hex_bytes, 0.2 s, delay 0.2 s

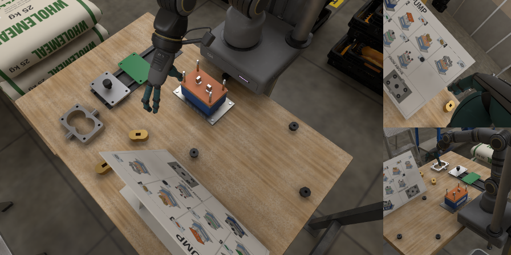R -73 498 337, 8 100 -3, -58 2 -81, 81, tips 12 -16 100, 17 91 104, 3 95 103. Base. Camera 1603, -2 90 44, 100 2 0

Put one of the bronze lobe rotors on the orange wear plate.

71398991F7CE89588A00080183982480080080080179481C800800800
